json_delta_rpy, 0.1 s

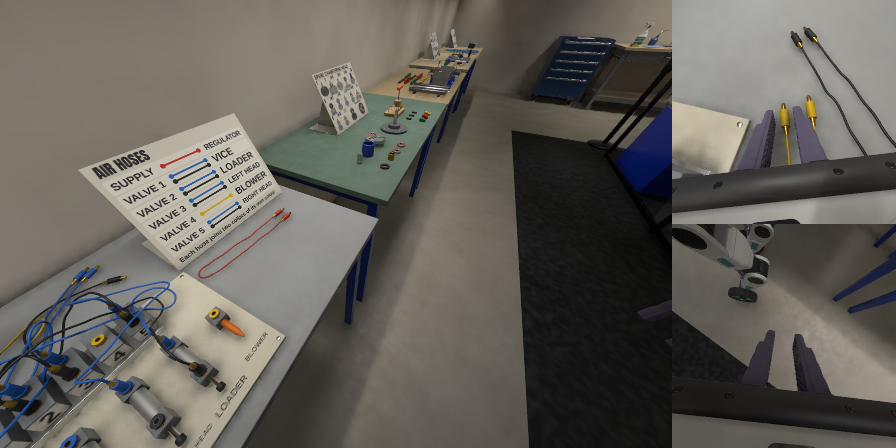R 270 -461 195, 0 34 -94, 100 0 0, 27. L 94 689 24, -70 9 -70, 13 99 0, 27. Base. Head -1 44. Camera 152 -1 512, 72 -1 -69, -1 -100 0

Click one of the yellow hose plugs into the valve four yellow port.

{"left": {"position": {"x": -0.7, "y": 0.0, "z": -2.5}}}
